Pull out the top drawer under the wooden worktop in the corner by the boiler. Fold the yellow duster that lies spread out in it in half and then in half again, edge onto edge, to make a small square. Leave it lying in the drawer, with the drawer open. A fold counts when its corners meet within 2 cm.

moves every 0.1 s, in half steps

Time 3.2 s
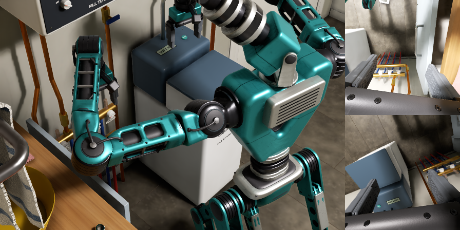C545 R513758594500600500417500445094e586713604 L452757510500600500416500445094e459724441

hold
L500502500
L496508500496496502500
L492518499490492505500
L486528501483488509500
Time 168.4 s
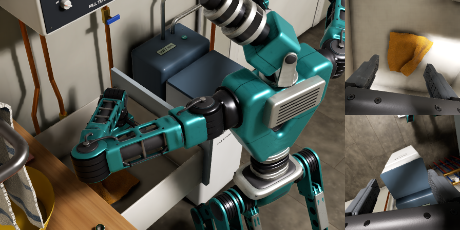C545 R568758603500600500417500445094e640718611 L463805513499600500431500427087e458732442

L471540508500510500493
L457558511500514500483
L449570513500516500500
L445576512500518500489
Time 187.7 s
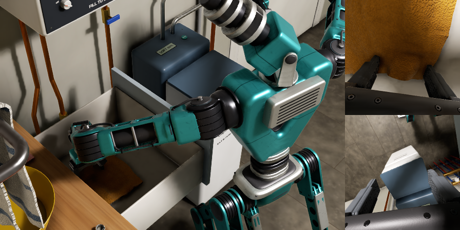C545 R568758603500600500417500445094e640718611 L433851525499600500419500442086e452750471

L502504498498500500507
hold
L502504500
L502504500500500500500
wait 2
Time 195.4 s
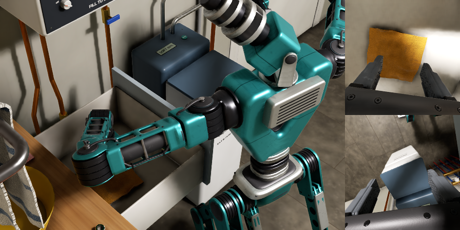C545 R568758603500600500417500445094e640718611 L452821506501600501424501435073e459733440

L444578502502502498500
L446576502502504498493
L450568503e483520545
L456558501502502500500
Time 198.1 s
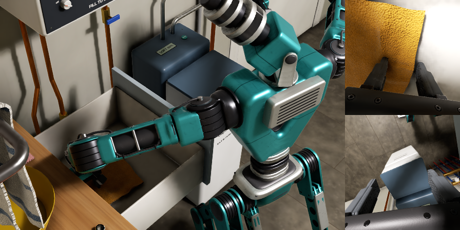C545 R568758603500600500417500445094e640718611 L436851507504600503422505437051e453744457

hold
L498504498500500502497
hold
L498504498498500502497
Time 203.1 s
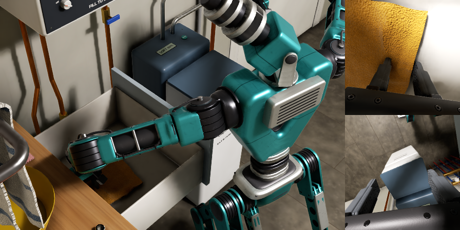C545 R568758603500600500417500445094e640718611 L435851507503600503422504437043e453744457

L500504498500500500497
hold
hold
hold
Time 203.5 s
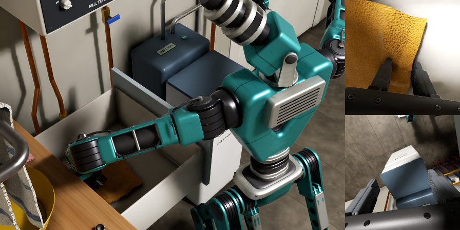C545 R568758603500600500417500445094e640718611 L436851507503600503422504437040e453744457

L498504498498502500497
hold
L500504498500500500497
hold
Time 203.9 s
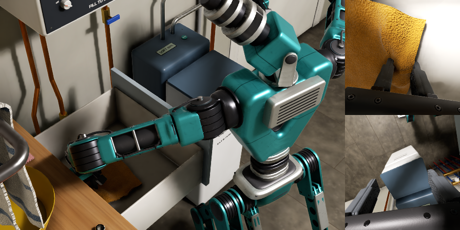C545 R568758603500600500417500445094e640718611 L435851507503600503422505438034e453744457

hold
L500504498498500502497
hold
L500504498498500500497
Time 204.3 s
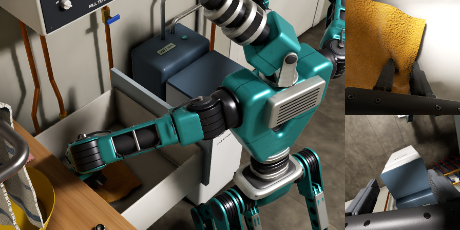C545 R568758603500600500417500445094e640718611 L435851507503600503422504438031e453744457

hold
L500506500500500500497
hold
L498504498500500502497
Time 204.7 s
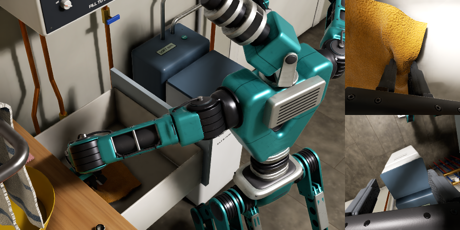C545 R568758603500600500417500445094e640718611 L436851507503600503422505438022e453744457

hold
hold
L500506500498500500497
hold
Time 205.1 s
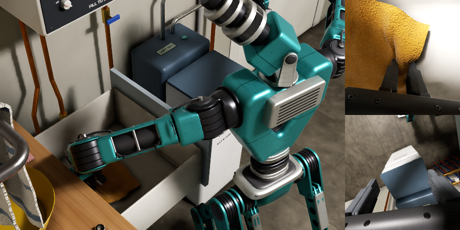C545 R568758603500600500417500445094e640718611 L435851507503600503422504437019e453744457

L500504500500500500497
hold
L498506498500500500497
hold
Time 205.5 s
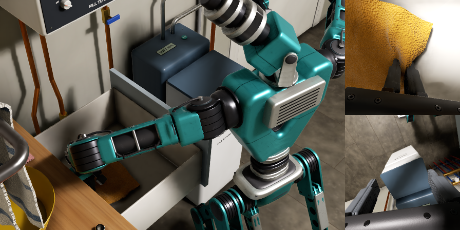C545 R568758603500600500417500445094e640718611 L435851507503600503422505437014e453744457

L500504498498500502497
hold
hold
hold
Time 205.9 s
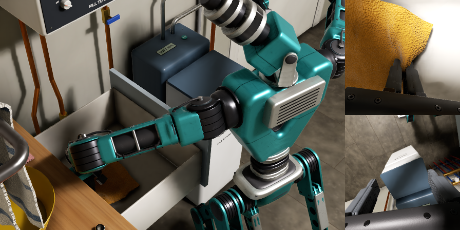C545 R568758603500600500417500445094e640718611 L435851507503600502422504437011e453744457

L500506500500500500497
L500506500500500500508
L498506498500500500497
hold
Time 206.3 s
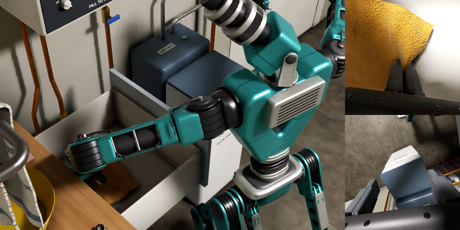C545 R568758603500600500417500445094e640718611 L435851507503600503422504437009e453744457

L500506500500500500497
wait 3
L500506500500500500508
hold
hold
L502496500
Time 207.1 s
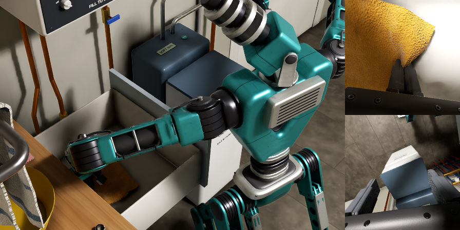C545 R568758603500600500417500445094e640718611 L435851507503600503422504437005e453744457

L504484502
L506468506498500502500
L509456509496500504508
L517458513493500508500
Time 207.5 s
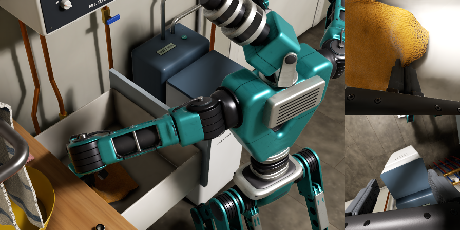C545 R568758603500600500417500445094e640718611 L437845508502600501422502438006e454741454

L521466517489500511500
L517476515489500511500
L511486511493500510500
L506494504
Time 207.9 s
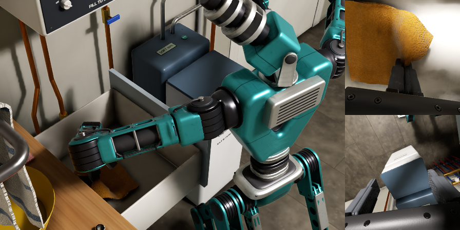C545 R568758603500600500417500445094e640718611 L441839511493600495422492438006e453740455

hold
L500500500
hold
L502500502
L509504509496500504500
L519508515493500510500
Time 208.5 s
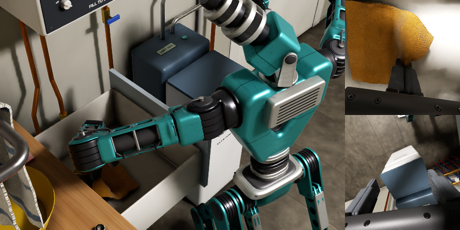C545 R568758603500600500417500445094e640718611 L441839512493600494422491438006e453741457

L530512524489498513500e491510547
L536516531487498515500e492518560
L534522532489498511500e496526556
L530528524495498508500e499522546
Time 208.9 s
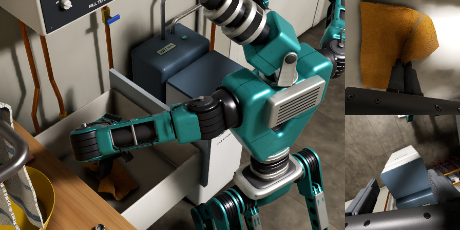C545 R568758603500600500417500445094e640718611 L449842518483597485425477438006e452745468

L523528518498500504500e502520534
L515524513e502516524
L508514507
L502504502
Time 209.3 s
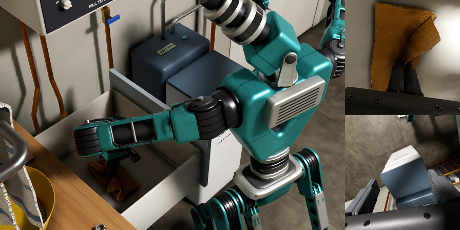C545 R568758603500600500417500445094e640718611 L452847521481597484425475438006e452748473

hold
hold
hold
L500500500500500500512
hold
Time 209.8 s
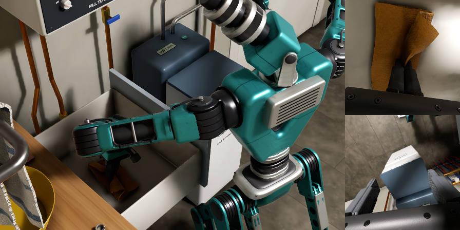C545 R568758603500600500417500445094e640718611 L452847521481597485425476438006e452748473

hold
hold
hold
hold
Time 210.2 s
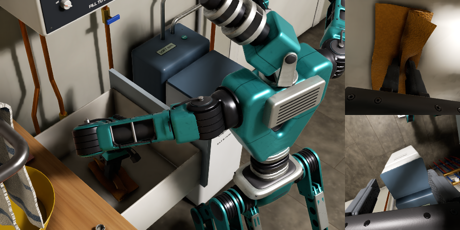C545 R568758603500600500417500445094e640718611 L452847521481597485425476438018e452748473

hold
hold
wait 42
L500500500500500500517
hold
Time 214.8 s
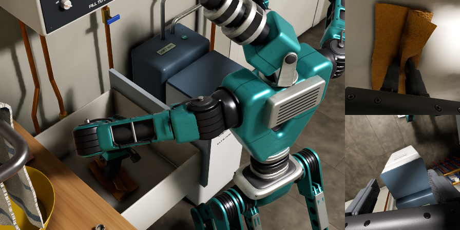C545 R568758603500600500417500445094e640718611 L452847521481597484425476438018e452748473

hold
hold
hold
hold
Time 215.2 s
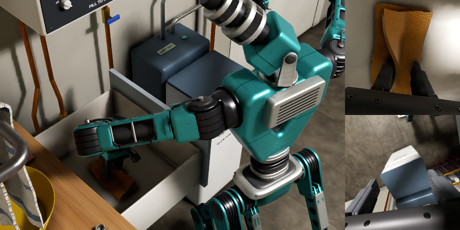C545 R568758603500600500417500445094e640718611 L452847521481597484425476438035e452748473

L500494500
L500482500
L502464502500496500500
L504448502502490500500
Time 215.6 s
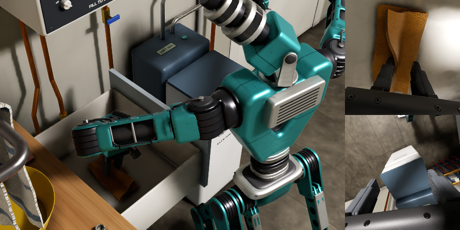C545 R568758603500600500417500445094e640718611 L453842522481597484427476437035e451746472

L504446504504482500504
L504458504504474498500
L504470506504468498510
L502476504506466500500
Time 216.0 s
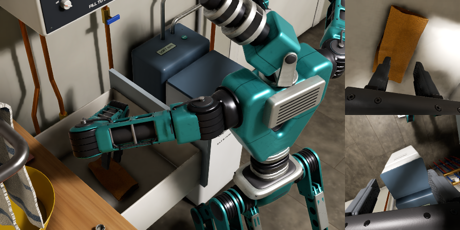C545 R568758603500600500417500445094e640718611 L454833523485598485441479422045e451743468

L502480504506466500505
L504482504506464498500
L502484506506464498505
L502486506506466498500
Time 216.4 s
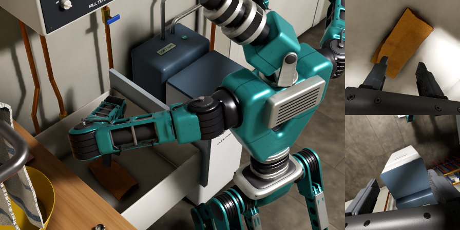C545 R568758603500600500417500445094e640718611 L454829524490598486465483408055e451742466

L502486506506466500505
L504486504506466500500
L504486504506468498505e498488494
L502486506506466498500
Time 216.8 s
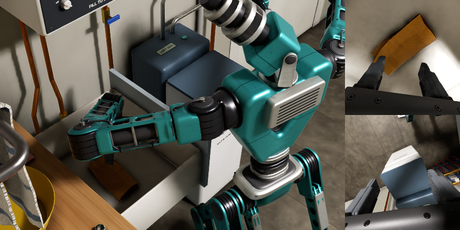C545 R568758603500600500417500445094e640718611 L455826525493599488487487402065e451741465

L502486506506466500505
L502486504506466500500
L502486506506466498504
L502486506506466498500
